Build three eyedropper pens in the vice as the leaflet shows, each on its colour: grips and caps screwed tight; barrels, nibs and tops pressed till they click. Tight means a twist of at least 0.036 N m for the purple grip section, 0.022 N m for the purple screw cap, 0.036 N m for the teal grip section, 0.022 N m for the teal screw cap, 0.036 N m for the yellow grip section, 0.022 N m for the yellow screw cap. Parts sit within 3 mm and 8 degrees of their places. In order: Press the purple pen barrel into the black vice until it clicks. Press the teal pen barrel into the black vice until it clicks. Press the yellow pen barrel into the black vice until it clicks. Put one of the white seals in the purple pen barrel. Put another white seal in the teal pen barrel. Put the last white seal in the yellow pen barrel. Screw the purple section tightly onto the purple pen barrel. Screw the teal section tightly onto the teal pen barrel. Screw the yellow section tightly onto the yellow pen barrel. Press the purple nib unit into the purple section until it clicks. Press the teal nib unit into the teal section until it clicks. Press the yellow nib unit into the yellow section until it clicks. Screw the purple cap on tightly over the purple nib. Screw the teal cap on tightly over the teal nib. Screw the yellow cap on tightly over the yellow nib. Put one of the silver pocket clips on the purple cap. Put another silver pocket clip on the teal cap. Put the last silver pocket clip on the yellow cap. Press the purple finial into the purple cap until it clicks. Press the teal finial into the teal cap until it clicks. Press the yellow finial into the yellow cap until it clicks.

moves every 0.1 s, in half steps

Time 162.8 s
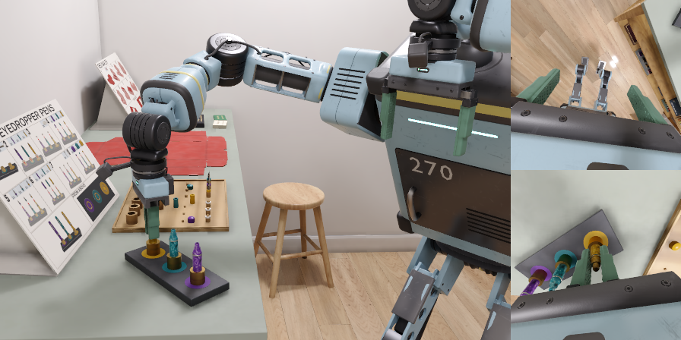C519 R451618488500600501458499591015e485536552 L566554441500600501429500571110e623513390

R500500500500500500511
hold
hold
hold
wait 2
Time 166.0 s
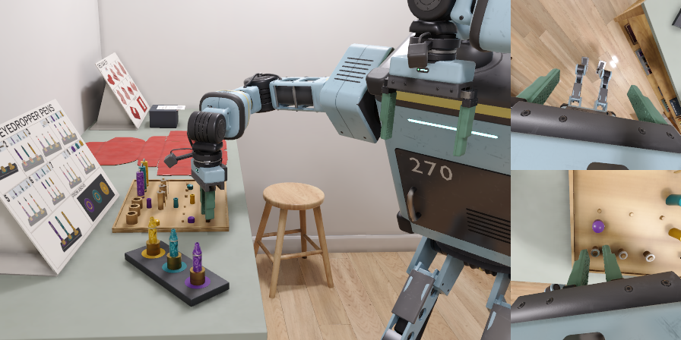C519 R475627534499600501461499592022e508564603 L566554441500600501429500571110e623513390

hold
hold
R500500500500500500487
hold
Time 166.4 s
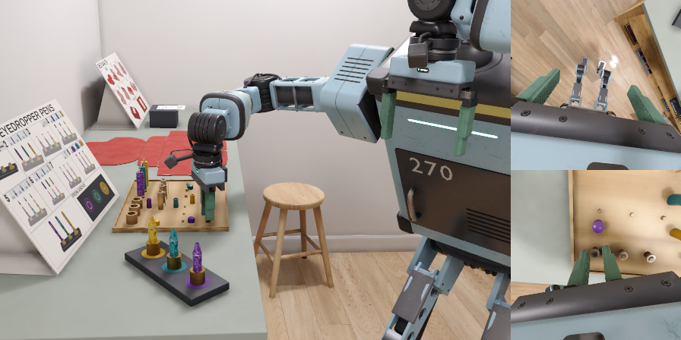C519 R475627534499600501461499592014e508564603 L566554441500600501429500571110e623513390

hold
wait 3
R500496500
R500488500
R500472498
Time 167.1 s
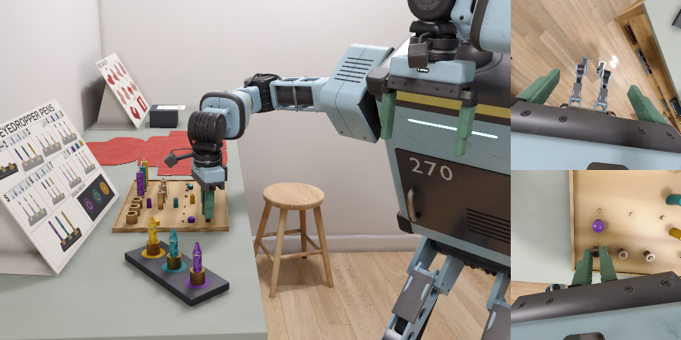C519 R475626534499600501461499592013e508564603 L566554441500600501429500571110e623513390

R501458490
R503446459500496500500
R503442427502492500500
R502452405502488500500
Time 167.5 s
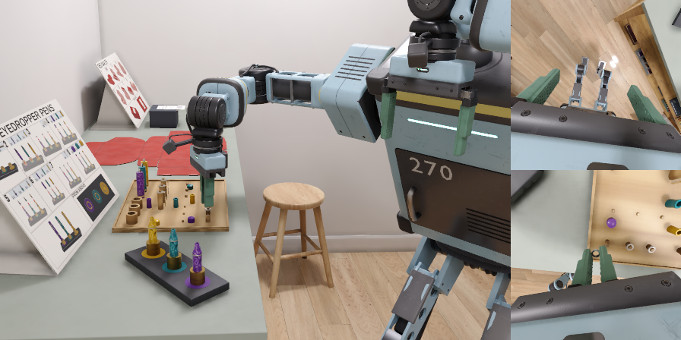C519 R475615526499600502458498591013e502554597 L566554441500600501429500571110e623513390

R503462393500484500500
R503470391498484498500e455408395
R502470387498484498500e462432390
R502472385498482500500
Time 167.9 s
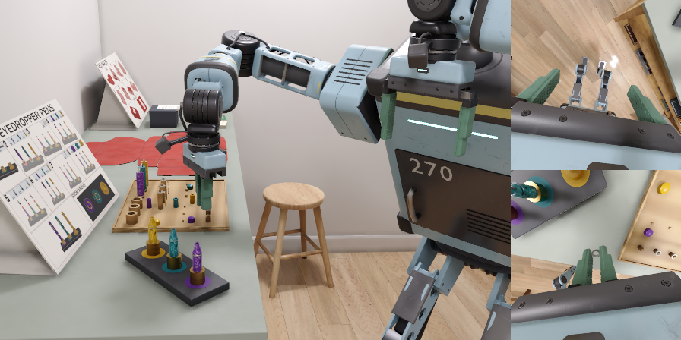C519 R476608501499600502448498585013e491533574 L566554441500600501429500571110e623513390

R502474385498482500500
R502476385498484500500
R502478385498484500500
R503488391500486500500
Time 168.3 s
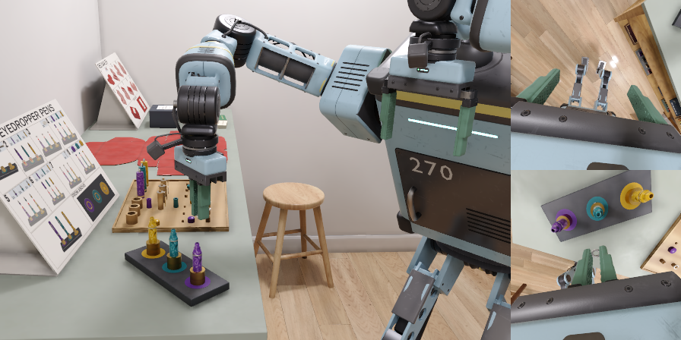C519 R477602476499600501437499577013e488524549 L566554441500600501429500571110e623513390

R502502403500488500500
R500520436
R499530472e493528475
R497522494
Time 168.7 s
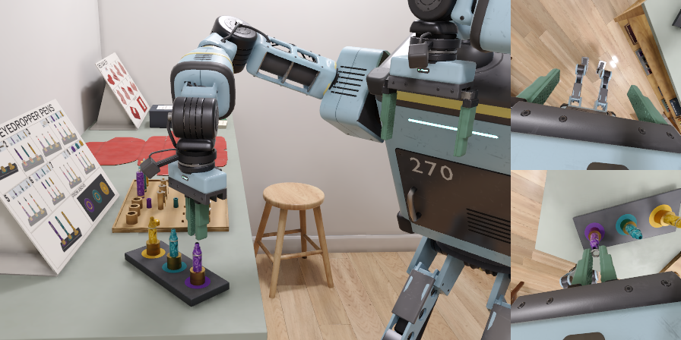C519 R477606461499600501433498574013e488527533 L566554440500600501429500571110e623513390

R500508500498500500500
R500500500
hold
hold
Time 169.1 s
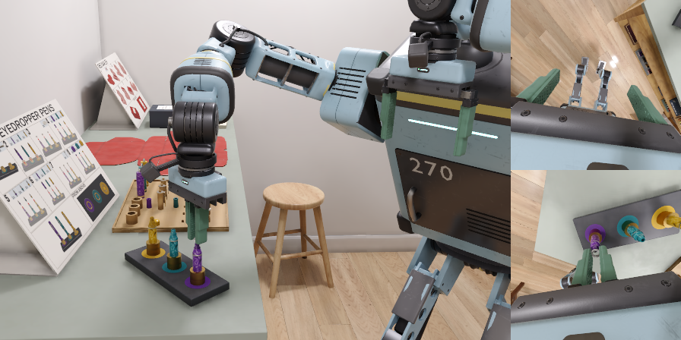C519 R477607461499600500433499574013e488528534 L566554441500600501429500571110e623513390

hold
R500500500
R500502498
hold
R500504498
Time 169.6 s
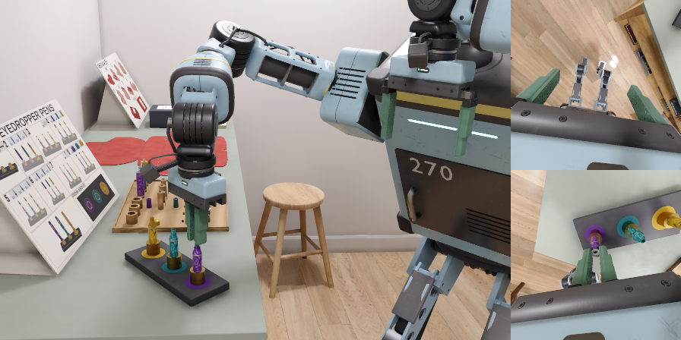C519 R477607460499600500433499574013e488528533 L566554441500600501429500571110e623513390

R500506498
R500508500
R500506500
hold
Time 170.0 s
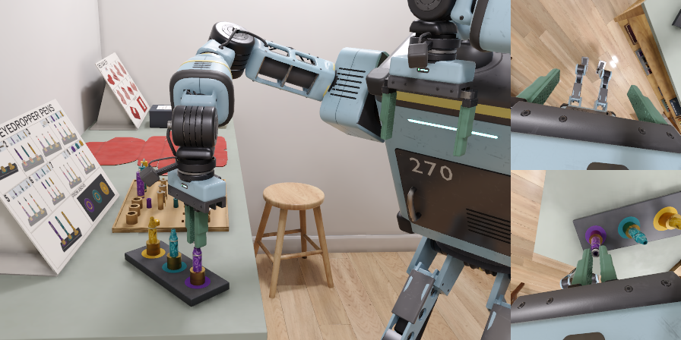C519 R477608460499600500433499574013e488529533 L566554441500600501429500571110e623513390

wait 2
R500508500
R502512500
R502510500
R500504500500500500510
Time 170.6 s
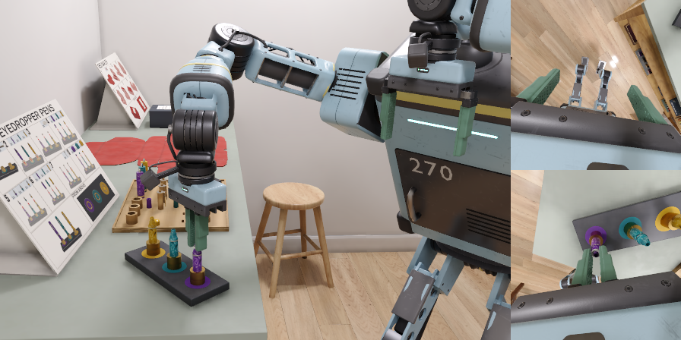C519 R477610460499600500433499574013e487529533 L566554441500600501429500571110e623513390

hold
R500500500
hold
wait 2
R500478502
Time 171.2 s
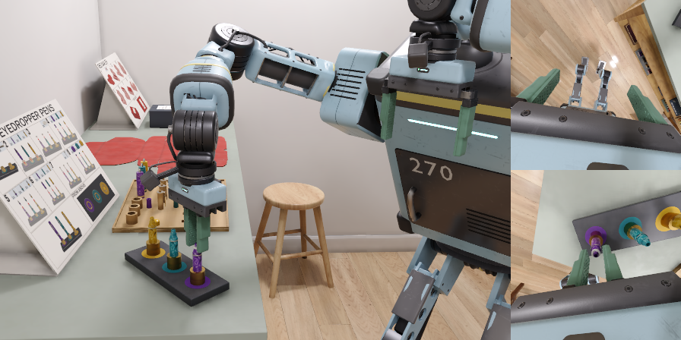C519 R477610460499600500433499574023e487529533 L566554441500600501429500571110e623513390

R499460506
R500458534
R498468565500502500500
R498486595500504500500
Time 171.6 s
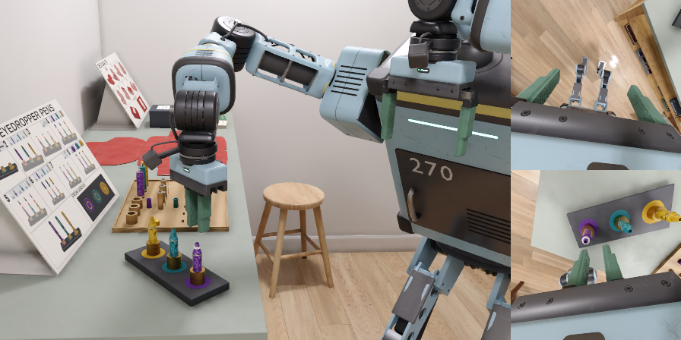C519 R477602467499600500433499574023e488525541 L566554440500600501429499571110e623513390

R498504611500506500500
R496514615500506500500
R496518615502506500500
R496522617502506500500e520550616
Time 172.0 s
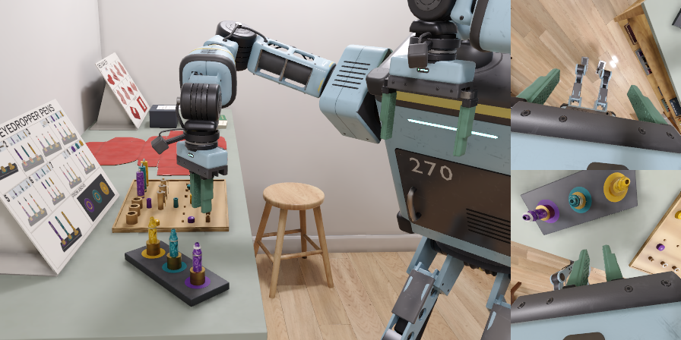C519 R476604493498600500437499577023e490530567 L566554441500600501429500571110e623513390

R498522615500506500500e529570617
R498520615500508500500
R496520615502508500500
R494522616502506500500
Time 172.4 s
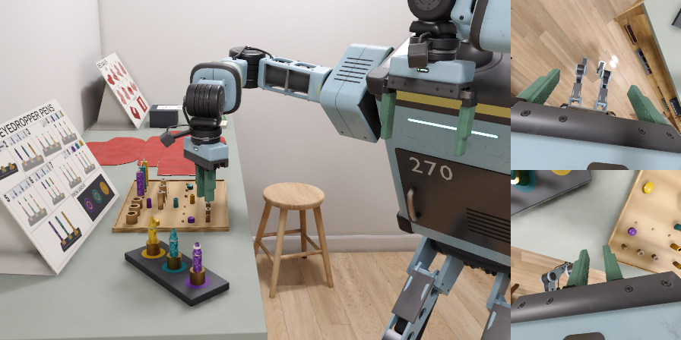C519 R475608518498600500441499581023e498547592 L566554441500600501429499571110e623513390

R494526612502506500500
R495536607502506500500
R496544595502504500500
R498546563
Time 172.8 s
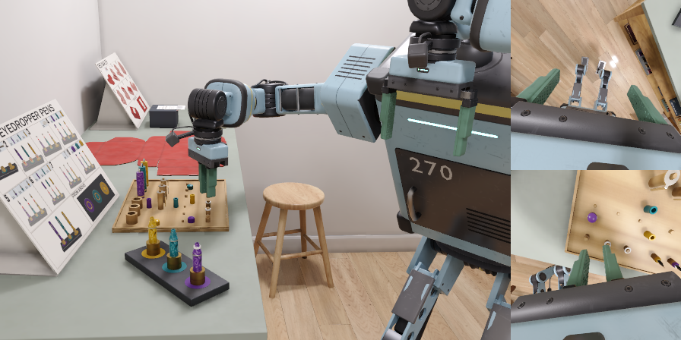C519 R475616542499600500444499583023e514572607 L566554441500600501429500571110e623513390

R497542529e524516515
R497526510
hold
hold
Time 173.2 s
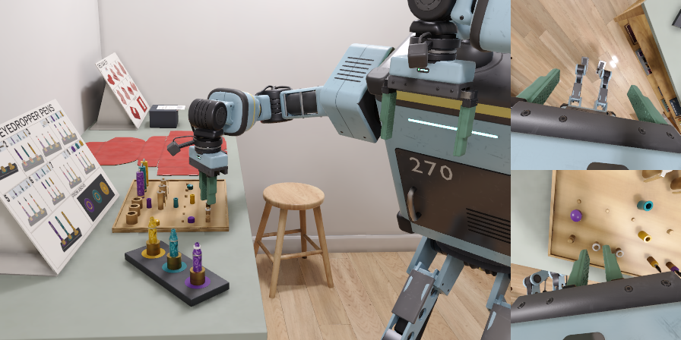C519 R474622546499600501445498583023e518574609 L566554441500600501429500571110e623513390

hold
hold
R500516500
R500530502
R498528502
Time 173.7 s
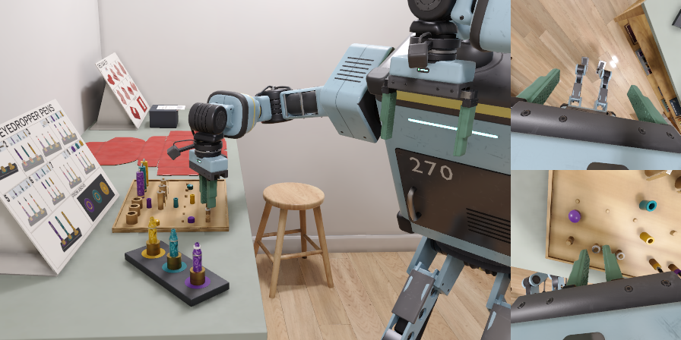C519 R474625546499600501445498583023e518574609 L566554441500600501429500571110e623513390

R498518500
hold
hold
R500500500500502500487
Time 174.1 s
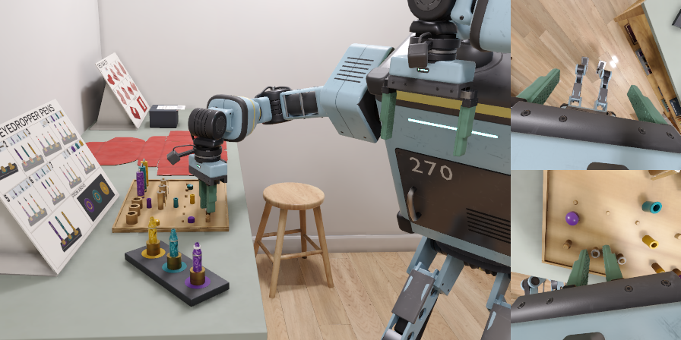C519 R474627546499600501445498583023e518574609 L566554441500600501429500571110e623513390

hold
R500500500500500500500
hold
hold
R500500500500500500496
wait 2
R500496500
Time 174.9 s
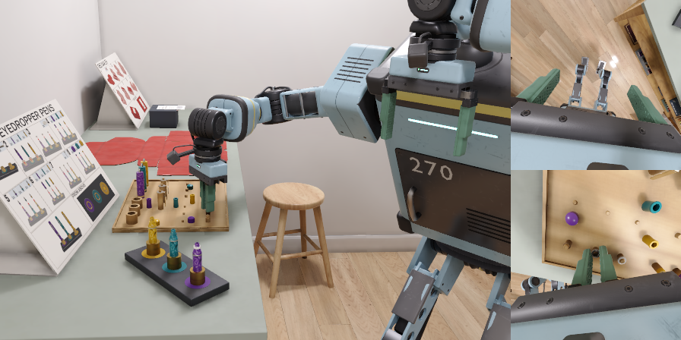C519 R474627546499600501445498583013e518574609 L566554441500600501429500571110e623513390

R500488500
R500472498
R499458492
R495446462
